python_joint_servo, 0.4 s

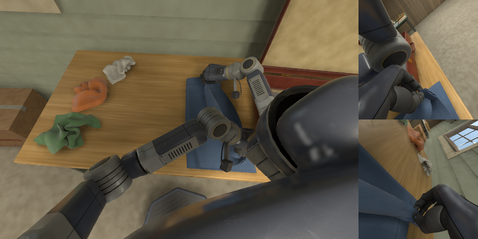R joints 79 39 -62 69 79 -61 -95, 523 -427 876, 41 -11 -90, 60 78 18, 0, tips 17 45 121, 21 59 125, 4 57 124, -13 53 122, -27 55 109. L joints -41 46 -54 70 59 -61 -34, 146 -321 930, -7 -11 -99, 50 85 -13, 0, tips 17 -46 121, 19 -60 126, 4 -52 124, -13 -50 122, -27 -52 109. Torso joints 656. Base. Head -29 60. Camera 91 -35 1500, 43 -24 -87, -48 -88 0
right.servo_j([1.372, 0.673, -1.074, 1.199, 1.378, -1.063, -1.656])
right.gripper.move(0.000)
right.move_thumb(0.017, 0.045, 0.121)
right.move_index(0.021, 0.059, 0.125)
right.move_middle(0.004, 0.057, 0.124)
right.move_ring(-0.013, 0.053, 0.122)
right.move_little(-0.027, 0.055, 0.109)
left.servo_j([-0.719, 0.797, -0.936, 1.219, 1.029, -1.061, -0.589])
left.gripper.move(0.000)
left.move_thumb(0.017, -0.046, 0.121)
left.move_index(0.019, -0.060, 0.126)
left.move_middle(0.004, -0.052, 0.124)
left.move_ring(-0.013, -0.050, 0.122)
left.move_little(-0.027, -0.052, 0.109)
torso.move(0.656)
base.move(0.000, 0.000, 0.000)
head.move(-0.497, 1.051)

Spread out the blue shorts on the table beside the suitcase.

right.servo_j([1.378, 0.657, -1.053, 1.124, 1.425, -1.073, -1.807])
right.move_thumb(0.018, 0.064, 0.112)
right.move_index(0.020, 0.043, 0.119)
right.move_middle(0.004, 0.051, 0.122)
right.move_little(-0.028, 0.056, 0.109)
left.servo_j([-0.855, 0.835, -0.934, 1.019, 1.035, -0.977, -0.623])
left.move_thumb(0.019, -0.065, 0.112)
left.move_index(0.020, -0.040, 0.118)
left.move_middle(0.004, -0.047, 0.121)
left.move_little(-0.027, -0.051, 0.109)
head.move(-0.496, 1.052)
